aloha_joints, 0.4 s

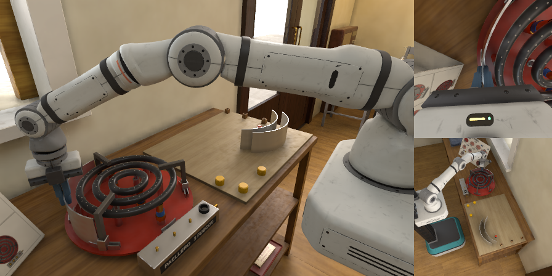R joints -31 75 42 0 62 60, 697 383 90, 0 0 -100, -48 -88 0, 3. Torso joints 576. Base. Camera 96 593 535, 52 -72 -46, -81 -59 0
[-0.542, 1.318, 0.733, -0.004, 1.091, 1.040, 0.03, 0.576, 0.000, 0.000, 0.000]

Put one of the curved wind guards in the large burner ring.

[-0.543, 1.315, 0.740, -0.004, 1.085, 1.040, 0.14, 0.576, 0.000, 0.000, 0.000]
